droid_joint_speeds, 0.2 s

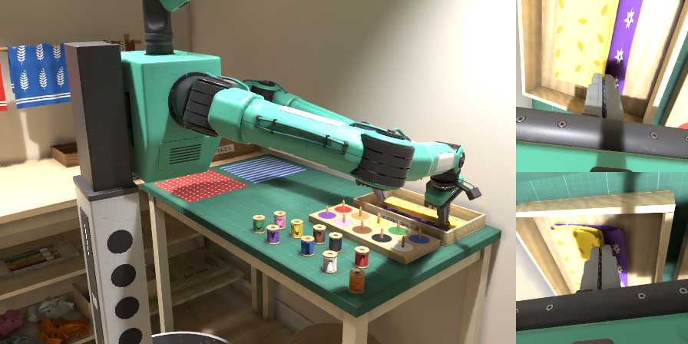R joints 69 63 -82 86 -96 57 -77, 666 -442 844, 32 17 -93, -93 -12 -34, 2. L joints 80 -14 -100 59 -115 67 -5, 641 -234 846, 35 -11 -93, -93 -10 -34, 2. Torso joints 631. Base. Camera -410 -1254 1395, 49 81 -31, 85 -52 -2

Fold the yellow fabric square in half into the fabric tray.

[-0.04, 0.02, -0.01, 0.04, -0.02, -0.04, 0.02, 1.00, -0.02, 0.00, -0.02, 0.03, -0.03, -0.01, 0.04, 1.00, 0.000, 0.000, 0.000, 0.00]
